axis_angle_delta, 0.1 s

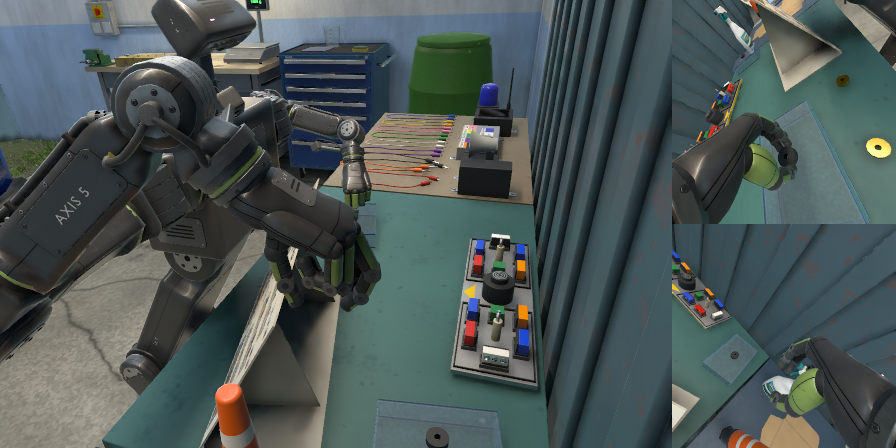R 402 -417 383, 1 0 -100, 96 26 1, 35, tips 15 22 124, 24 72 125, 7 72 125, -10 40 66, -22 39 60. L 196 346 66, 0 0 -100, -35 94 0, 24, tips 15 -27 124, 23 -66 125, 6 -67 125, -10 -41 56, -22 -41 51. Base. Camera 543 -759 660, -30 83 -48, 95 31 -5

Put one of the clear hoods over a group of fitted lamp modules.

right position: 0.1 0.0 0.0; rotation: -0.08 0.99 0.08 0.1; gripper: 3.6; thumb: 0.0 -0.1 0.0; index: 0.0 0.0 0.0; middle: 0.0 0.0 0.0; ring: 0.0 0.0 0.0; little: 0.0 0.0 0.0
left position: 4.0 -0.8 1.5; rotation: 0.00 -0.01 -1.00 1.5; gripper: 0.9; thumb: 0.0 -1.5 -0.4; index: -0.1 0.5 -0.2; middle: 0.0 0.8 -0.2; ring: 0.0 -0.2 -0.1; little: 0.0 0.0 -0.1
base: 0.0 0.0 0.0
